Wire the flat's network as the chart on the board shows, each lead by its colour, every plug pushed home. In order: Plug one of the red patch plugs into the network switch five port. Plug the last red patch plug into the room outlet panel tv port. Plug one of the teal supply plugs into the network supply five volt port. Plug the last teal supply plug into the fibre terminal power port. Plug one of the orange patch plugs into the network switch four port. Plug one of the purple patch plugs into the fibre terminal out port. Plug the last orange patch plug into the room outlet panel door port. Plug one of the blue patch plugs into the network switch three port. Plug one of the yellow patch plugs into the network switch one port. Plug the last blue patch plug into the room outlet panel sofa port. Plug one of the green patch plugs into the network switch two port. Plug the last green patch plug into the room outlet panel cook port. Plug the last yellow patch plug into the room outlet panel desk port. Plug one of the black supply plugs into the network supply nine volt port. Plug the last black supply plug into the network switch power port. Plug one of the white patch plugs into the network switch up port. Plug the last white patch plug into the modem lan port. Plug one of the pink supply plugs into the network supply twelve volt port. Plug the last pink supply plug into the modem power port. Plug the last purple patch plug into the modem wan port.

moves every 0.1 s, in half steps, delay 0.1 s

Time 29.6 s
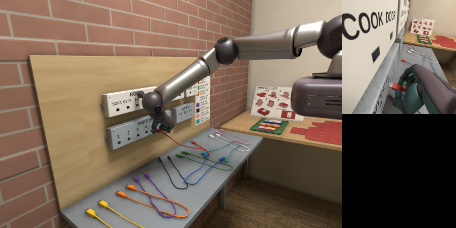C513 R482572469466587536571498570004t517533607i518558609m506546562r490543556l478542551e554487454

Rt503520488i504481487m500500499r499501498l500500499
Rt502516491i503485490m500500498
Rt502513492i502487491m500500499r500500499
Rm500500501r500500501
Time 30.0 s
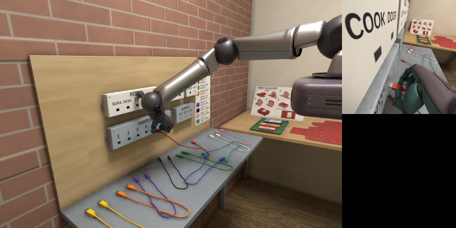C513 R482572469467587537571498570004t518533607i519558609m507546561r490544554l478542550e554487454

Rt502513493i499486491l500500501
Rt503516491i494483488
Rt504519489i496481485
R504498497t505520488i501479485
